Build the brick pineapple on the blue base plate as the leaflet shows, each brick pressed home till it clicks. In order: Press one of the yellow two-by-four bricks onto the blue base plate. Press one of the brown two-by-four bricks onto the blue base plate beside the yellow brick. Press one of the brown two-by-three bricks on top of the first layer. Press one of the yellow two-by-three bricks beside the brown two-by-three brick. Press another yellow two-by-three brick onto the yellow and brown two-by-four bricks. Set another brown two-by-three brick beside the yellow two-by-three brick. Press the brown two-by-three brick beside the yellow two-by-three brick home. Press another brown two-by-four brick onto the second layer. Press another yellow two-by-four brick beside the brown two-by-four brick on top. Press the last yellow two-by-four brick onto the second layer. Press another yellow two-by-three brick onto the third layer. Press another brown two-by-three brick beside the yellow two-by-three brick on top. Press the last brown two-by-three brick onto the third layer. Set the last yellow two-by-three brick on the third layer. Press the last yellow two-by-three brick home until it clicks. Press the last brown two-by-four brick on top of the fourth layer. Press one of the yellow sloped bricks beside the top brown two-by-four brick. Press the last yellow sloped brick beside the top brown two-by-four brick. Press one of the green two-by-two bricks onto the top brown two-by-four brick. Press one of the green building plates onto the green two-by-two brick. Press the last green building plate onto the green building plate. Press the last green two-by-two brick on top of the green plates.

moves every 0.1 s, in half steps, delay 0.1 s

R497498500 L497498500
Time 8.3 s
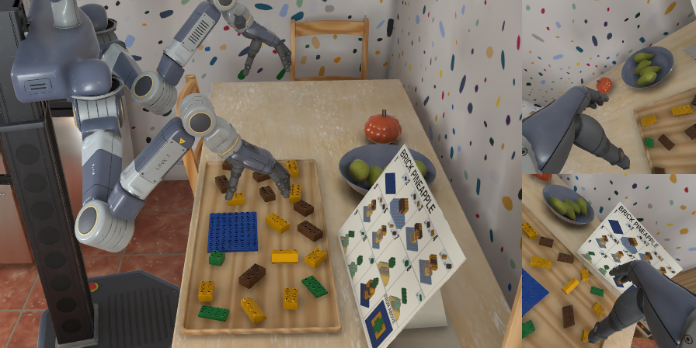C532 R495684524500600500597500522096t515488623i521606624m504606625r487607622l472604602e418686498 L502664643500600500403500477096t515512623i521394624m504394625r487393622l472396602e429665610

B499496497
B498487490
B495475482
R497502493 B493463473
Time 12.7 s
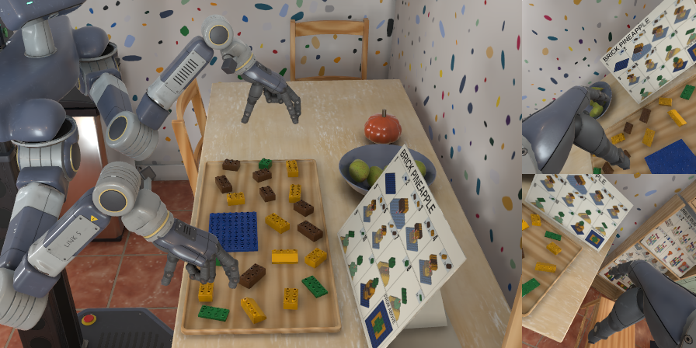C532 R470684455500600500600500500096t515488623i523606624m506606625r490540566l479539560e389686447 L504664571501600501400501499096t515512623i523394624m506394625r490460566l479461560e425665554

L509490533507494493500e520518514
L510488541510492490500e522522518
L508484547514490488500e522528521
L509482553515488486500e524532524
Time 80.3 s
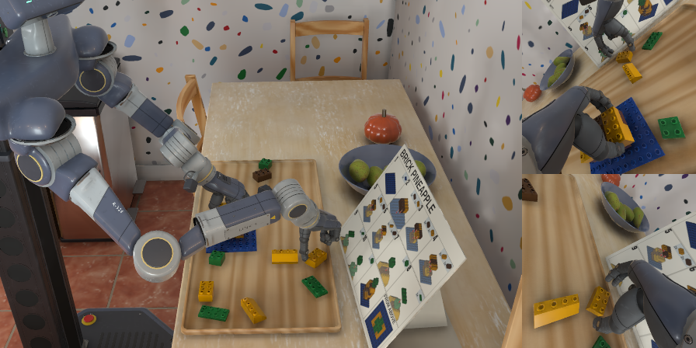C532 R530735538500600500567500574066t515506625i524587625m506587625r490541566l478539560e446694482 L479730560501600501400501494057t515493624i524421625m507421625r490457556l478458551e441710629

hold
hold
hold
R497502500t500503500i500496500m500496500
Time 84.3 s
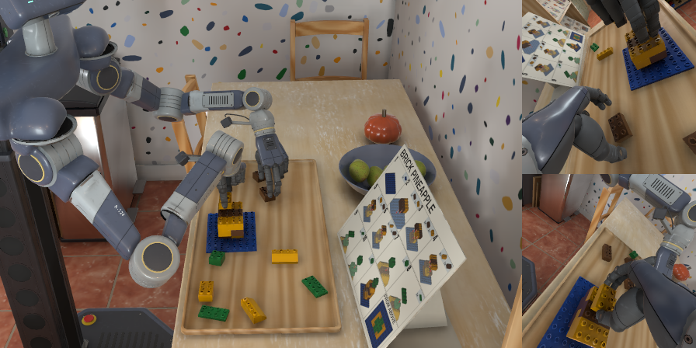C532 R473721573500600500496500600042t515518624i523575625m506575625r489543556l478542551e444699485 L502735608500600500467500594078t515500624i524407625m506407625r490460566l478460559e428700666

hold
hold
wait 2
R500500497
hold
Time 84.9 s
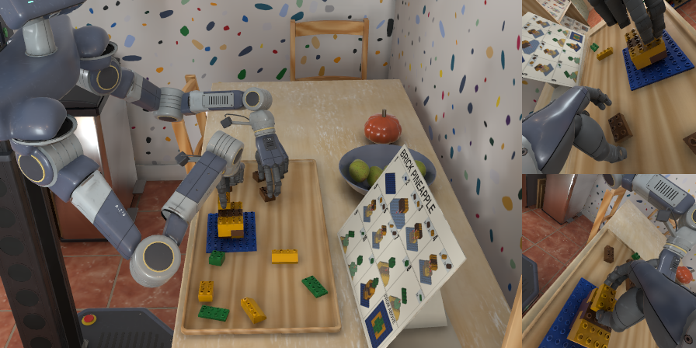C532 R473722573500600500497500600042t515518624i523575625m506575625r489543556l478542551e444699484 L502735608500600500467500594078t515500624i524407625m506407625r490460566l478460559e428700666

hold
hold
R497506500 Lt500494500i500505500m500505500
R497514500500500503500
R494512498 Lt500498500i500501500m500501500
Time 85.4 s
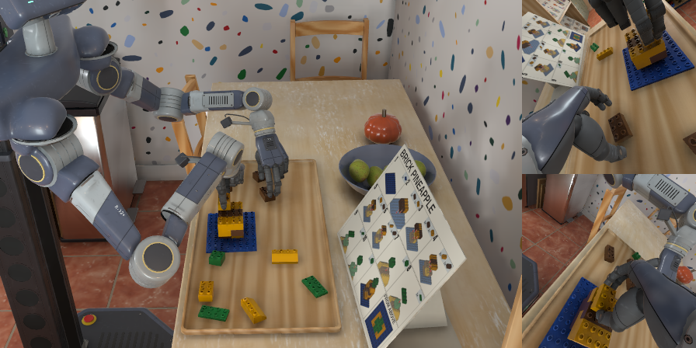C532 R473723573500600500496500600042t515518624i523575625m506575625r489543556l478542551e443699485 L502735608500600500467500594073t515497624i524410625m506409625r490460566l478460559e428700666

R492504497 Lt500490500i500505500m500505499r500500499l501500499
R497502500t503531491i499484496m500485495 Lt500499500i500501500m500501500r499500500l501501500
R502506504t503535489i499482495m499483494
R502516501t504539487i499480495m499481494 Lr500500501
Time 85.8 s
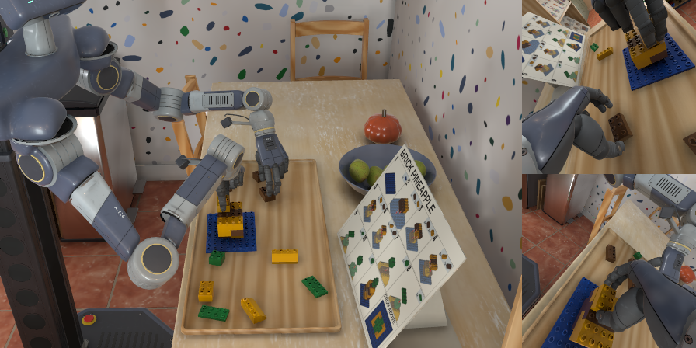C532 R473724573499600500497500600041t515518624i524574625m507575625r489543556l478542551e443700485 L501735608500600500467500594065t515493624i524413625m506412625r490460566l479461559e428700666

R498528499t504541486i498480495m499481494
R498528499
R498520499
R500510497
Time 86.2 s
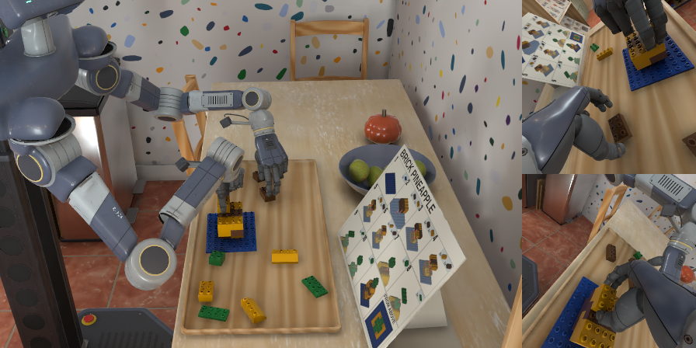C532 R473725573499600501497499600041t515518624i524574625m506574624r489543556l478542551e442701485 L501735608500600500467500594067t515494624i524412625m506412625r490460566l479461559e429700666

R498502499
R498500499e503494495
hold
hold
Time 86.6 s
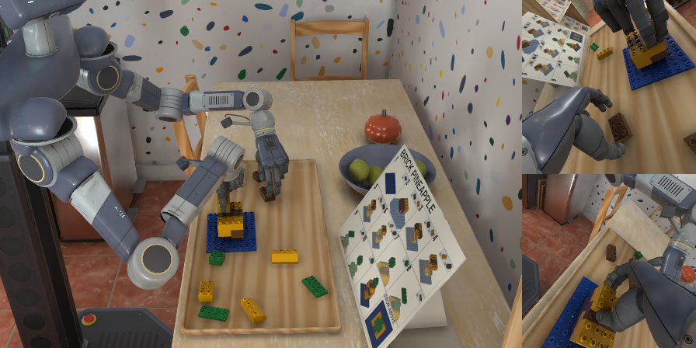C532 R473725573499600500497500600041t515518624i524574625m506574625r489543556l478542551e443700485 L502735608500600500467500594067t515494624i524412625m506412625r490460566l479461559e429700666

hold
R498500499t503532491i499485497m499485496 L497522500t500495500i500505500m500504500
Rt501511498i500495499m500495499 L497540500t500494500i500506500m500505500
Rt500499500i500501500m500501500 L497530500m500505500
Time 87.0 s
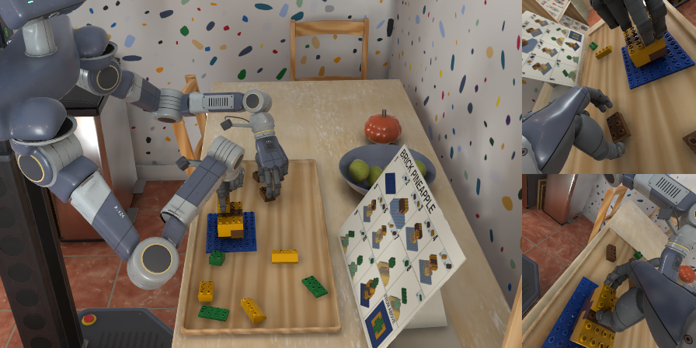C532 R473725573499600500497500600042t515518624i524575625m506575625r489543556l478542551e443700484 L501739608500600500467500594060t515491624i524416625m506415625r490460566l479461559e427702665

R498496499t500498500i500502500m500502500 Lt500495500i500505500m500505500
R498478499t500497500i500503500m500503500 Lt500496500i500505500m500505500
R499460494500496500500t500497500i500504500m500503500 Lt500496500i500505500m500505500
R495462472500480500500t500490500i500509500m500509500r500498504l501498503 Lt500496500i500505500m500505500
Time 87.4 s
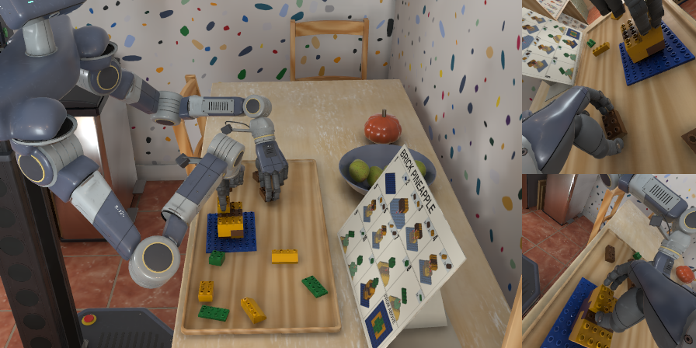C532 R473722573499600500496500600048t515515624i524578625m506578625r489543556l478542551e443699484 L501741608500600500467500594050t515486624i524421625m506420625r490460566l479461559e427703665

R492472445501464498500t500493500i500507500m500507500r500499504l501497504 Lt500496500i500505500m500505500
R490490410501456498500t500496500r500498507l500499503 Lt500501500i500505500m500505500
R486508385500456500500l500500502e464500447 L497494498t500494499i499503499m500503499
R483522375500458500500r500500504l500500502e453504445 L497476498t501477495i499509498m500509497r500500497l500499498
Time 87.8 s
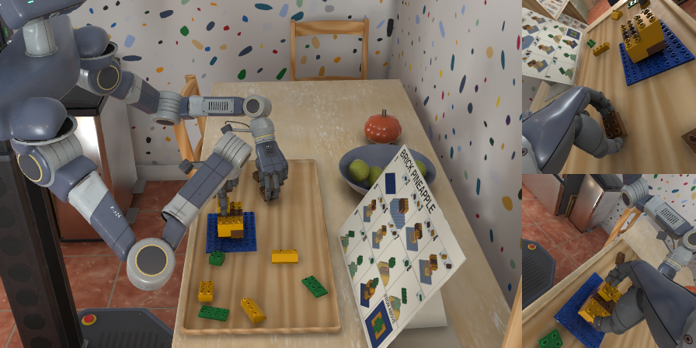C532 R472717559500600500470500595062t515508624i524585625m506585625r490541562l478540554e443696479 L501740608500600500467500594045t515486624i524426625m506425626r490460566l479461559e427703665

R483530375500462500500r500500502e450506450 L495456497t503461489i498515497m500515495l501500497
R485538379499464502500r500500502l500500502e454488443 L488448479501506498500t504459487i498519496m500518494r500500497l501500497
R485544382499466502500l501500502e461460434 L476448458500512500500t504459486i498521495m499520493r500500497l501500497
R485548392498468499500r500500501e466450437 L465446439500516500500i498522494m499521493r500500497
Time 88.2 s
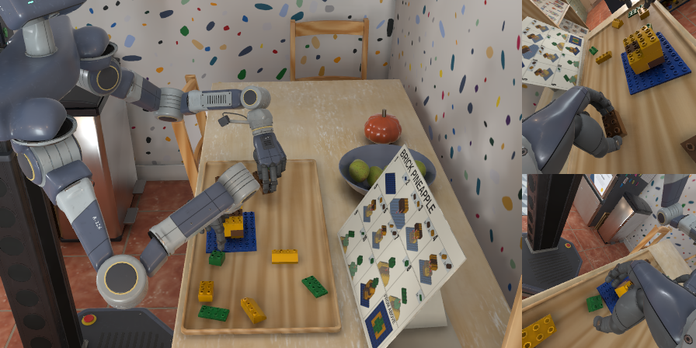C532 R468725532500600501444499583063t515508624i524585625m506585625r490540565l478540557e432696467 L499732605500600500470500595041t515482624i523426625m506425625r490460563l479461556e429700666

R487546408498472499500l501500501e472462456 L457446426500520500500r500500497l500500498
R489538431499482502500l500500501e480482476 L453450421500520500500r500500497l500500498
R494526457499492502500t500501500 L452458419500520500500
R498514479498496499500 L453470421500520500500r500499498l500499498
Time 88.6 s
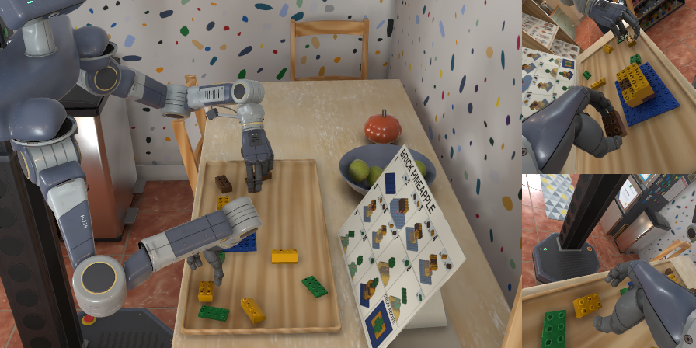C532 R466734513500600501431499572062t515508624i524585625m506585625r490540566l478540559e423689456 L489719586501600501485499599041t515482624i523426625m506426625r490460559l479461553e437696662

R497504493 L457484428499518502500
Rl501499501 L465496446499514502500
L476502464r499499499l500499499
L488502482
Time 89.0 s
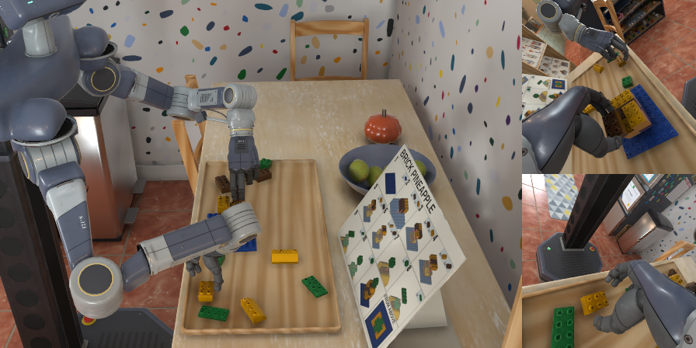C532 R466735512500600500430500572062t515508624i524585625m506585625r490540566l479539559e423689456 L482718575500600501495499600041t515482624i523426625m506426625r491459558l479460552e441696658

L495500497498502499500
Lr500499499l500499499
L499500502
hold
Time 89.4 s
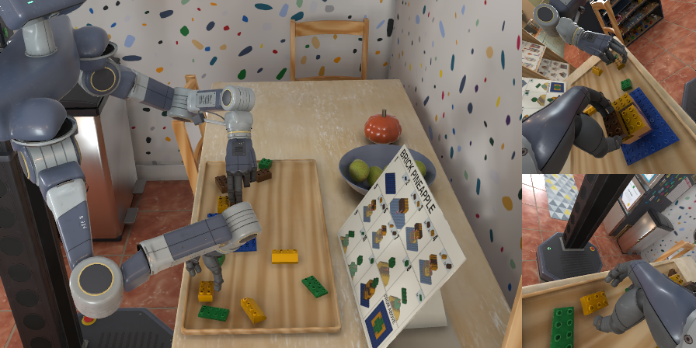C532 R466735512500600500430500572062t515508624i524585625m506585625r490540566l479539560e423689456 L481718573500600500496500600041t515482624i523426625m506426625r490458556l478458551e441696657

hold
hold
hold
R498500503
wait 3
Rt500499500i499501500m500499500
Rt500495501i498506501m499489498
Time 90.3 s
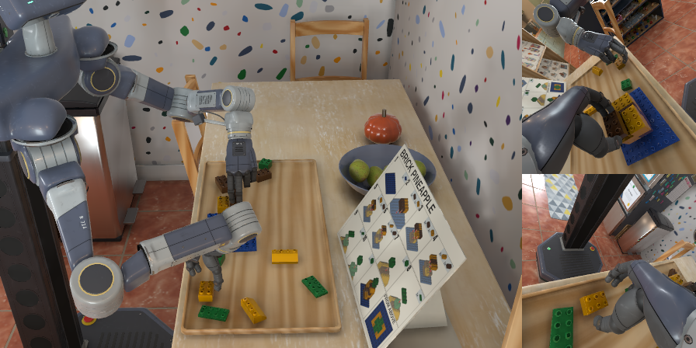C532 R466735513500600500430500572062t515508624i524585625m506585625r490540566l479539560e423689456 L481718573500600500496500600041t515482624i523426625m506426625r490458556l478458551e441696657

Rt500488501i495513501m499467479
Rt500483499i494516499m500462461
Rt501486498i494513498m500475457
Rt500492498m501491472
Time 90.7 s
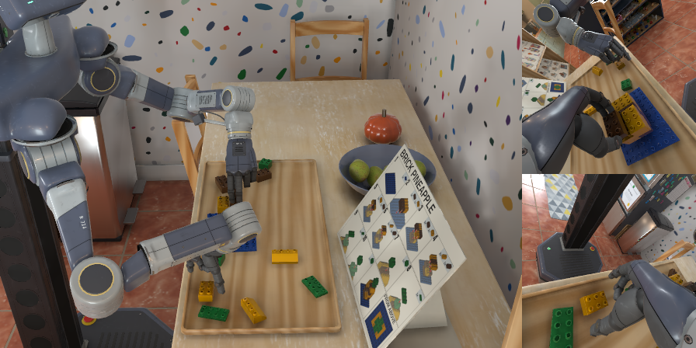C532 R466735513500600500430500572066t515493625i518601625m505547594r490540566l479539560e423689456 L481718573500600500496500600041t515482624i523426625m506426625r490458556l478458551e441696657

Rm501499489
Rm500500496
Rm500500498
Rt500507501i499492501 L499500502499500502500
Rt500511501i499488501 L499504502497498505500
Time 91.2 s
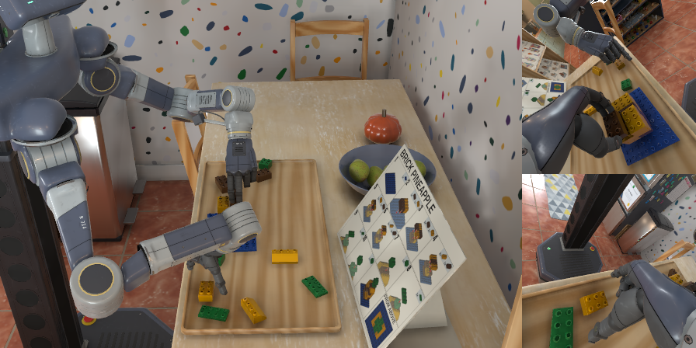C532 R466735513500600500430500572071t515488623i516605624m506544575r490540566l479539560e423689456 L481718573500600500496500600041t515482624i523426625m506426625r490458556l478458551e441696657

Rt500513501i500488501 L499510502495498507500e497502500
Rt500511497i500494498 L497518500498500503500
Rt500511490i500492489 L496520502
Rt501512483i501489483 L496518502
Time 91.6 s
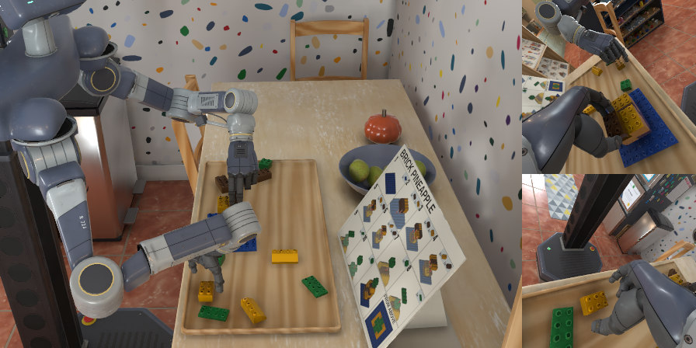C532 R466735513500600500430500572046t515505623i515589625m506544574r490540566l479539560e423689456 L481721573497600498496502600041t515482624i523426625m506426625r490458556l478458551e440698657

Rt501509486i501490485 L498512499
Rt500511491i501491492 L499506494
Rt499503499i499499501 L498506496
Rt501511497i502490496m500500498r500500498l500500498 L498514499
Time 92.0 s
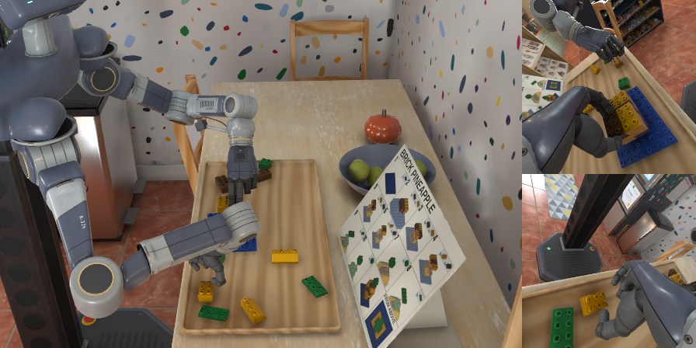C532 R465735513500600500430500572028t516517607i516576608m506544574r490540566l479539560e423689456 L481723573497600498496502600041t515482624i523426625m506426625r490458556l478458551e439698657

Rt501502499i501497498m500499500r500500501l500501500 L499514502
Rt501508497i502489495m500500499r500500499l500500499 L499510502
Rt500497500i499502501m500500501r500500501l500500501 L499508502
R500498500t500501500i500497500m500501500r500500499
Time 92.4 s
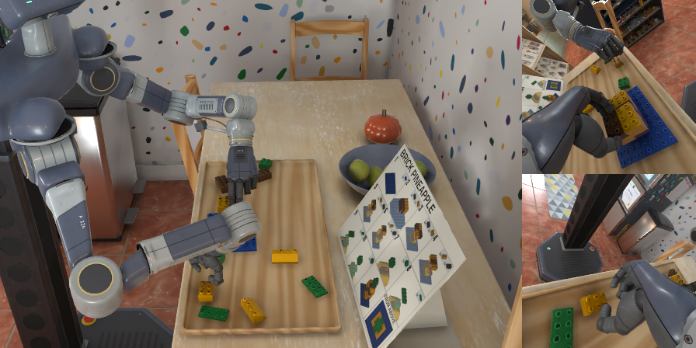C532 R465735513500600500430500572015t517525605i518567605m506543573r490540565l479539559e423689456 L481723573497600498496502600041t515483624i523427625m506426625r490458556l478458551e439699657

Rt500497501i499505502m500500501r500500501
hold
hold
L497522500
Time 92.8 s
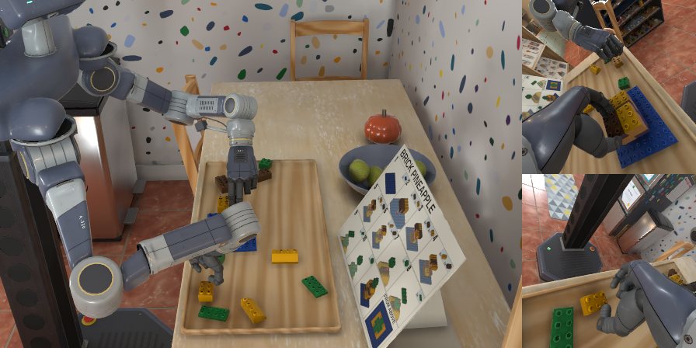C532 R466735513500600500430500572019t517523606i517571607m506543574r490540566l478539559e423689456 L481723573497600498496502600041t515483624i523427625m506426625r490458556l478458551e439699657

L497536500
L499532502
L499528502
L499514502
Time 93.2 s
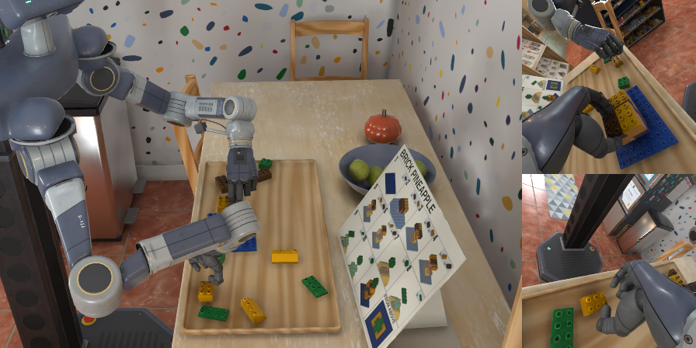C532 R465735513501600500430500572020t517523606i517572607m506543574r490540566l478539559e423689456 L481725573498600497495503600041t515483624i523427625m506427624r490458556l478458551e438700656

L499500502
L499500502
L499500502
hold
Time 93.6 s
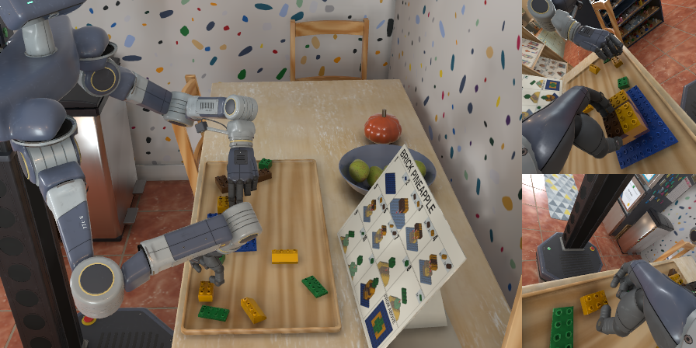C532 R466735513500600500430500572020t517523606i517572607m506543574r490540566l478539559e423689456 L481724573497600498496502600041t515483624i523427625m506427624r490458556l478458551e439699656

hold
L499500502t503467491i499515497m500514496r500499500
L499498502t501489498i500505499m500505499
Lt500501500i500499500m500499500r500501500
L497496500t500502500i499498500m500498500r500501500
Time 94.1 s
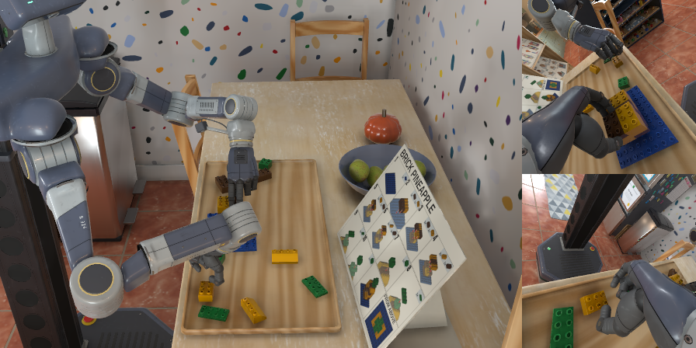C532 R466735512500600500430500572020t517523606i517572607m506543574r490540566l478539559e423689456 L481724573497600498496502600043t515484624i524426625m506426625r490457556l478458551e439699656

L497478500t500503500i499497500m500497500
L498460506500498500500t500503500i500496500m500496500e516476509
L506462533502486501500t500509499i500490500m500490500r500500503l500502504
L516474565503474500500t500506500i500492500m500492500r500501503l500501503
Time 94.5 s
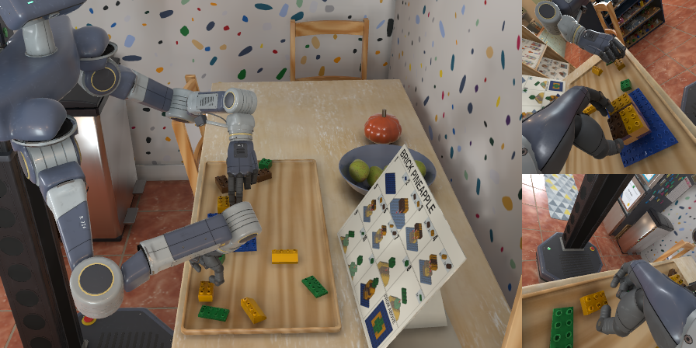C532 R466735512500600500430500572020t517523606i517572607m506543574r490540566l478539559e423689456 L482718576497600498491501600055t515490624i523420625m506420625r490459557l478459551e440696659

L525492593501470498500t500503500i500495500r500501507l501502505
L528510613501472498500
L529524618501476498500t500499500l500500502e442512537
L530532617503478500500r500500502l500500502e445508532
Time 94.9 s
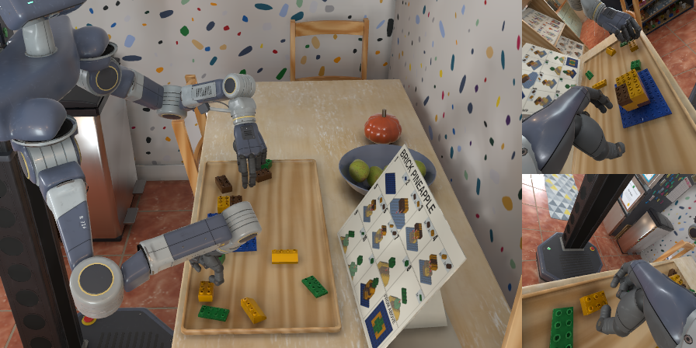C532 R466735513500600500430500572020t517523606i517572607m506543574r490540566l478539559e423689456 L488719599498600498471501596063t515493624i523415625m506415625r490460564l479461556e428699668

L530538614503478500500t500499500r500500502l500501502e452510523
L529544608501478498500r500500502l501501503e457512516
L526546599501480498500
L522544587503484500500
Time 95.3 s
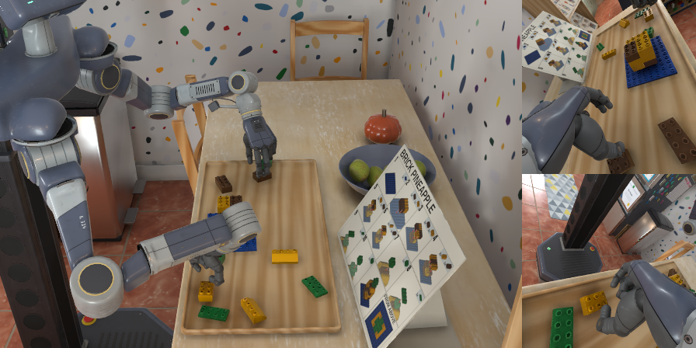C532 R466735513500600500430500572020t517523606i517572607m506543574r490540566l478539559e423689456 L495729622499600499455500590062t515492624i523415625m506415625r490460566l479461559e418701672

L515536562503490500500
L510526541502494497500
L505512521
hold
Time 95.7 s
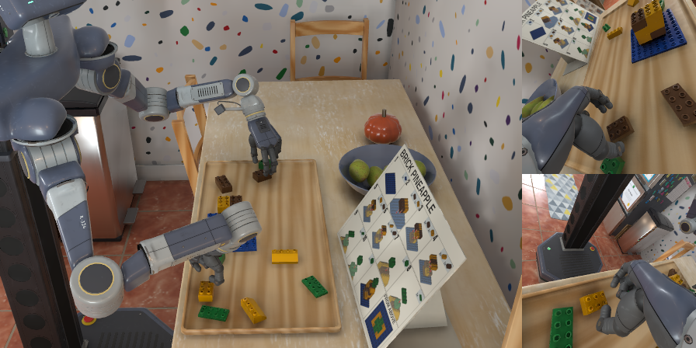C532 R466735513500600500430500572020t517523606i517572607m506543574r490540566l478539559e423689456 L498735633500600500451500587062t515492624i523415625m506415625r490460566l479461560e415703672

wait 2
L498500499
hold
L497500498
hold
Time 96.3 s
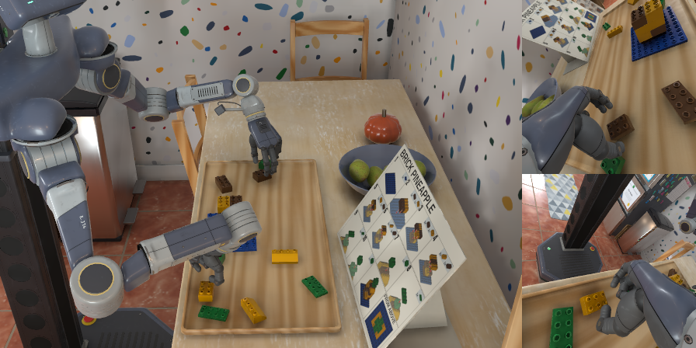C532 R466735513500600500430500572020t517523606i517572607m506543574r490540566l478539559e423689456 L498735633500600500451500587062t515492624i523415625m506415625r490460566l479461560e415703672

hold
hold
L497522500t500494500i500506500m500505500
L496540502
L497530500t500495500i500505500m500505500
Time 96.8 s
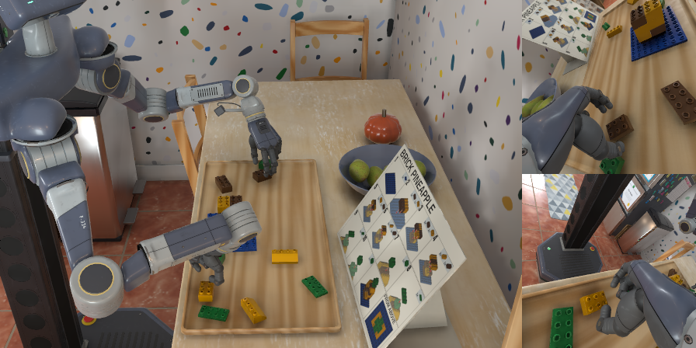C532 R466735513500600500430500572020t517523606i517572607m506543574r490540566l478539559e423689456 L498737632500600500451500587059t515491624i523416625m506416625r490460566l479461560e415704671

Lt500496500i500505500m500505500
Lt500496500i500505500m500505500
Lt500496500i500505500m500504500
L499498502t500496500i500505500m500504500
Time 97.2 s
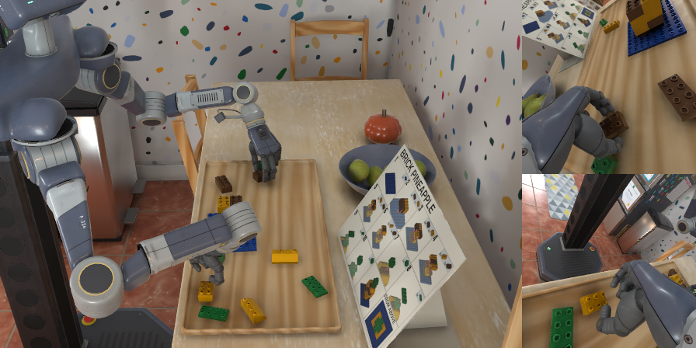C532 R466735513500600500430500572020t517523606i517572607m506543574r490540566l478539559e423689456 L498741632500600500451500587046t515484624i523424625m506423625r490460566l479461560e414705670

Lt500496500i500504500m500504500
Lt500496500i500504500m500504500
Lt500496500i500504500m500504500
Lt500496500i500504500m500504500
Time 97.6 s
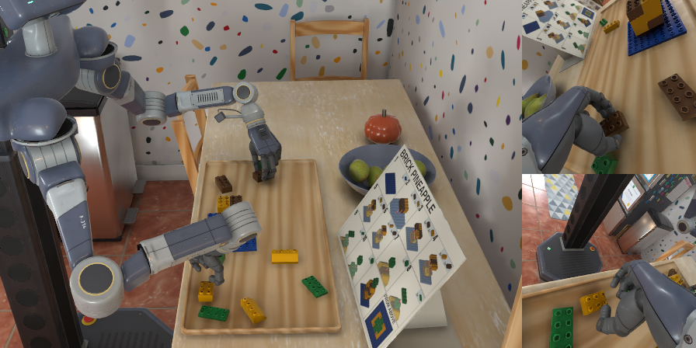C532 R466735513500600500430500572020t517523606i517572607m506543574r490540566l478539559e423689456 L498741633500600500451500587035t515479624i523430625m506429625r490460566l479461560e414705670

Lt500496500i500504500m500504500
Lt499496500i500504500m500504500
L498496499t500501500i500499500m500501500
L497476500t501485497i499507498m500506498r500500499l500499499e508486510
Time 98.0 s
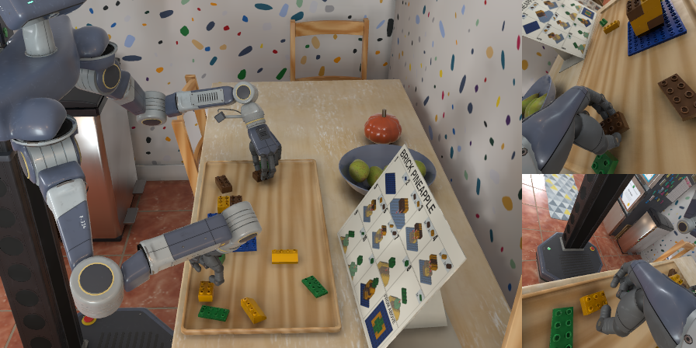C532 R466735513500600500430500572020t517523606i517572607m506543574r490540566l478539559e423689456 L498741633500600500451500587029t515477625i524433626m506432625r490460566l479461560e414705670

L497456498500496500500t503470490i498514496m499512495r500500497l500500498
L493450483500480500500t504460483i498520493m499518492l501500497
L486452461500462500500r500500497l501500497
L475454428500448500500i497522492m499520491r500500497
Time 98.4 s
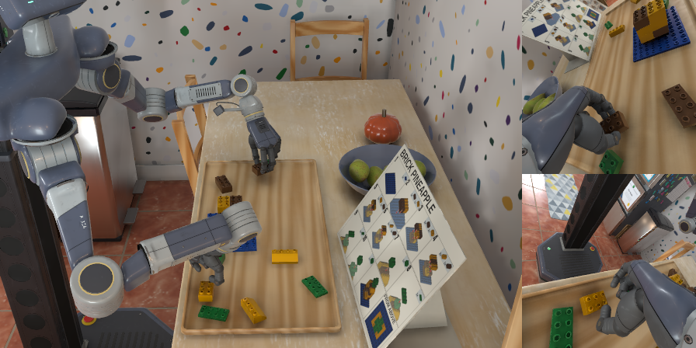C532 R466735513500600500430500572020t517523606i517572607m506543574r490540566l478539559e423689456 L497733631500600500445500584025t515474624i523433625m506433625r490460564l479461558e414703672

L465454400500444500500r500500497l500500498
L461456385500446500500r500500497l500500498
L461464382499450502500e546510466
L459472381497452500500r500499497l500499498e564504457
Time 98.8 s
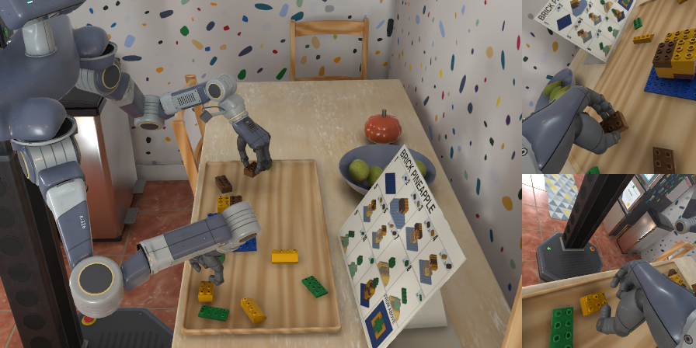C532 R466735513500600500430500572020t517523606i517572607m506543574r490540566l478539559e423689456 L490722608500600501415500552025t515473624i522433625m505433625r490460560l479461554e417708665

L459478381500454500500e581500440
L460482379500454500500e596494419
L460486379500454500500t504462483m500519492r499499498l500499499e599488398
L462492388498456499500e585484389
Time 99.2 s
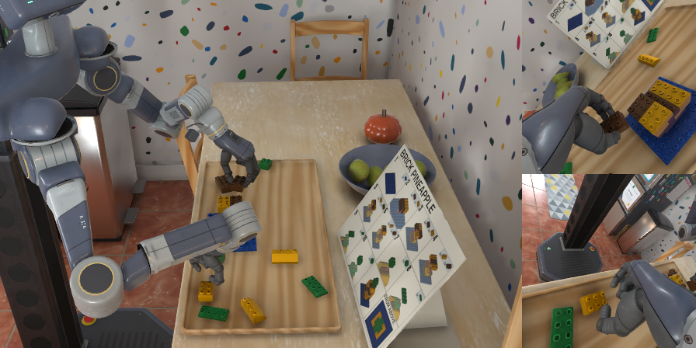C532 R466735513500600500430500572020t517523606i517572607m506543574r490540566l478539559e423689456 L482718585500600501403499524025t515474624i522433625m505434625r490459558l479460553e431708654

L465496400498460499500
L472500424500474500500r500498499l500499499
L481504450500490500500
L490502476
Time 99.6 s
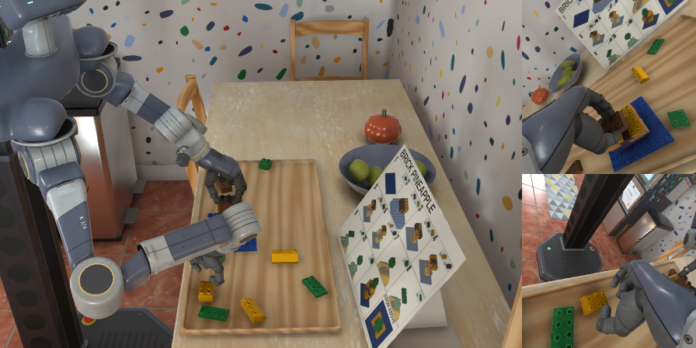C532 R466735512500600500430500572020t517523606i517572607m506543574r490540566l478539559e423689456 L475718564500600501400500497025t515474624i522433625m506433625r490458556l478459551e445705631

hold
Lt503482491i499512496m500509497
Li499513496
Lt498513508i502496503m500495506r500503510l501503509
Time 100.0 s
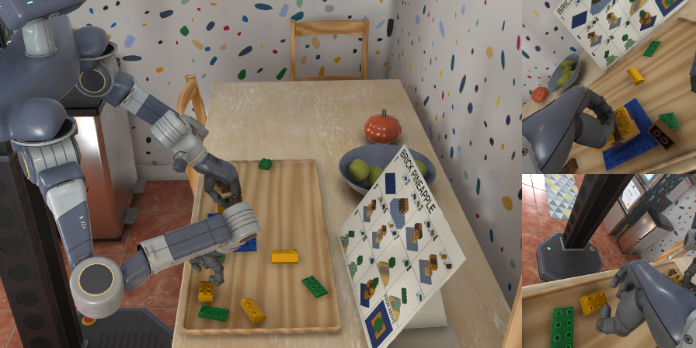C532 R466735513500600500430500572020t517523606i517572607m506543574r490540566l478539559e423689456 L474718561500600500400500496000t517451617i522444622m506448619r490457556l478458551e446705628

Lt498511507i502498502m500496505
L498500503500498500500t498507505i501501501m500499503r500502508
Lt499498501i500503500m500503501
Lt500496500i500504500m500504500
